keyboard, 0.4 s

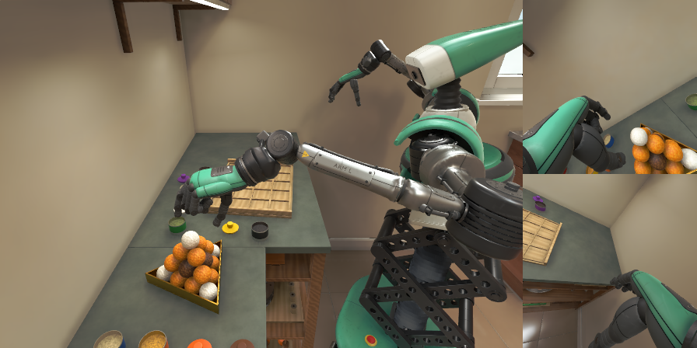R 342 294 1175, 0 100 0, -84 0 54, 96, tips 15 -12 123, 21 106 124, 4 106 125, -13 107 122, -28 104 102. L -129 343 461, -35 93 -4, 93 36 8, 42, tips 14 -8 125, 15 -86 126, 7 -43 73, -10 -40 64, -22 -40 58. Camera 544, 0 47 88, 100 1 0

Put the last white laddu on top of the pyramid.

L> d65 r15 s53 z2 thumb 1 -1 0 ring 0 0 1 little 1 1 1
